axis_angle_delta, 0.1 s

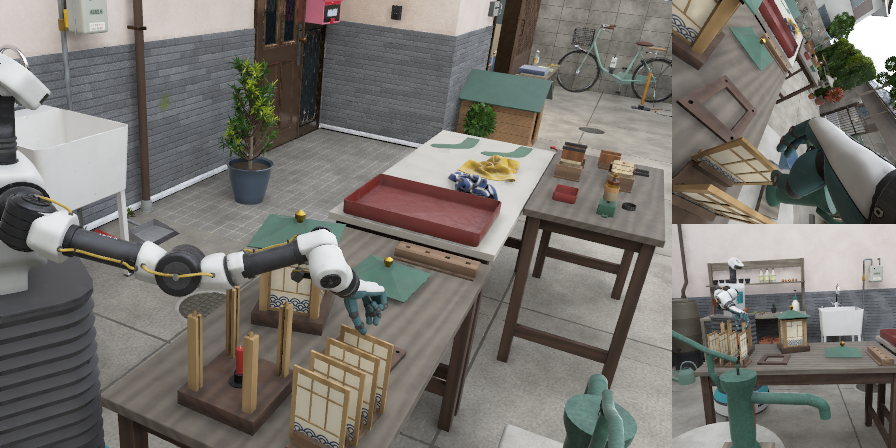R 651 -582 977, 21 -26 -94, 90 43 9, 27, tips 15 26 124, 24 68 125, 6 68 125, -10 40 66, -22 39 59. Base. Camera -142 -1511 1758, 54 74 -40, 83 -56 8

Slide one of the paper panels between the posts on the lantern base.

position: -0.1 0.0 -0.1; rotation: -0.57 0.82 0.03 0.5; gripper: 2.7; thumb: 0.0 0.0 0.0; index: 0.0 0.0 0.0; middle: 0.0 -0.1 0.0; ring: 0.0 0.0 0.0; little: 0.0 0.0 -0.1
base: 0.0 0.0 0.0
